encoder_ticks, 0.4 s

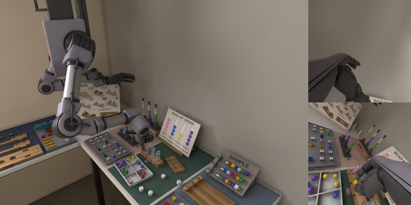R joints -32 33 118 56 -57 -51, 268 -307 858, 0 -1 -100, 56 83 0, 2, tips 14 34 124, 21 59 126, 5 43 66, -12 41 58, -27 38 54. L joints -37 6 140 77 -29 -4, 344 107 1104, 40 -89 -22, -88 -30 -37, 96, tips 15 12 123, 26 -105 124, 5 -106 125, -16 -106 121, -40 -102 103. Torso joints 585. Base. Camera -98 -1221 1560, 39 82 -41, 90 -44 -3
1688,2428,3395,2684,1405,1471,2,14,34,124,21,59,126,5,43,66,-12,41,58,-27,38,54,1624,2115,3638,2928,1722,2001,96,15,12,123,26,-105,124,5,-106,125,-16,-106,121,-40,-102,103,585,0,0,2048

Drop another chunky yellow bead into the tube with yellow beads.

1792,2435,3326,2722,1355,1459,0,16,42,121,20,50,123,5,44,64,-12,42,56,-27,39,52,1623,2115,3638,2928,1722,2002,96,15,12,123,26,-105,124,5,-106,125,-16,-106,121,-40,-102,103,585,0,0,2048
